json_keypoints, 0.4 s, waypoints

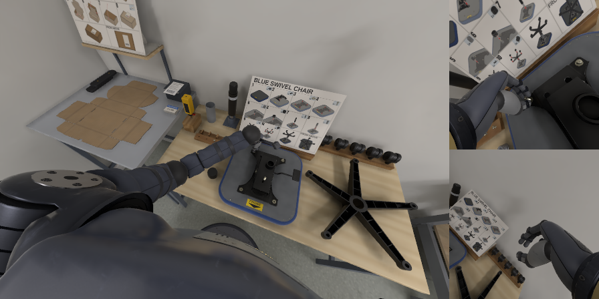R 510 -385 533, 32 11 -94, 88 32 34, 17, tips 15 31 124, 23 62 125, 6 63 125, -10 40 66, -21 39 60. L 570 32 85, -8 -1 -100, -99 11 8, 4, tips 15 -37 125, 24 -55 125, 7 -56 125, -10 -41 63, -21 -39 57. Base. Head 21 57. Camera 116 25 727, 51 20 -84, 36 -93 0
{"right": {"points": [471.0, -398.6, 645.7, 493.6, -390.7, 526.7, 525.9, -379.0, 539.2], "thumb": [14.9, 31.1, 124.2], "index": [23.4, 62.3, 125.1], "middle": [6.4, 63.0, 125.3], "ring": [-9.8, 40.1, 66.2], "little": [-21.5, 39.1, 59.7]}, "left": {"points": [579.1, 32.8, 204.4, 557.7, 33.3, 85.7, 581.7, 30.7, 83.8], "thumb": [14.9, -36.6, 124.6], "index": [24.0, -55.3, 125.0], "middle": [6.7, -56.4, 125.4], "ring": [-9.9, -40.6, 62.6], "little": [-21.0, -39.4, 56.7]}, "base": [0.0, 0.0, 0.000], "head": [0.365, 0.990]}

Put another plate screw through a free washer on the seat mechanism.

{"right": {"points": [471.4, -398.6, 645.7, 493.6, -390.8, 526.6, 526.2, -379.0, 539.2], "thumb": [14.9, 30.8, 124.3], "index": [23.4, 62.1, 125.1], "middle": [6.4, 62.6, 125.3], "ring": [-9.8, 40.0, 66.2], "little": [-21.3, 39.1, 59.8]}, "left": {"points": [579.3, 32.6, 198.0, 560.0, 32.9, 79.2, 579.8, 30.8, 77.6], "thumb": [14.9, -39.3, 123.9], "index": [23.8, -54.5, 124.8], "middle": [6.6, -55.2, 125.1], "ring": [-10.1, -41.1, 63.1], "little": [-21.0, -39.5, 57.2]}, "head": [0.362, 0.989]}
